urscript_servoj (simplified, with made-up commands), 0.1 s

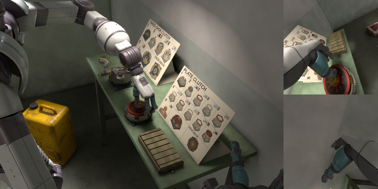R joints 22 34 32 95 79 -52 62, 700 -602 1230, 66 74 11, 74 -62 -24, 119, tips 21 -14 152, 30 130 154, 6 130 155. L joints 79 45 -93 115 63 -45 12, 552 13 942, 0 1 -100, -46 89 1, 42, tips 24 -25 153, 34 -88 155, 9 -88 154. Torso joints 561. Camera 264 -1004 1827, 21 77 -61, 96 -26 0
right: servoj([0.3768, 0.5949, 0.5499, 1.6525, 1.3732, -0.9130, 1.0795])
right: rq_move(0)
right: set_thumb([0.021, -0.014, 0.152])
right: set_index([0.030, 0.130, 0.154])
right: set_middle([0.006, 0.130, 0.155])
left: servoj([1.3714, 0.7926, -1.6179, 2.0049, 1.0931, -0.7807, 0.2091])
left: rq_move(164)
left: set_thumb([0.024, -0.025, 0.153])
left: set_index([0.034, -0.088, 0.155])
left: set_middle([0.009, -0.088, 0.154])
set_torso([0.561])

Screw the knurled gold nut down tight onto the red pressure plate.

right: servoj([0.3789, 0.5962, 0.5508, 1.6548, 1.3736, -0.9132, 1.0816])
left: servoj([1.3700, 0.8450, -1.6317, 2.0396, 1.0951, -0.7582, 0.1791])
left: rq_move(103)
left: set_thumb([0.003, 0.003, 0.149])
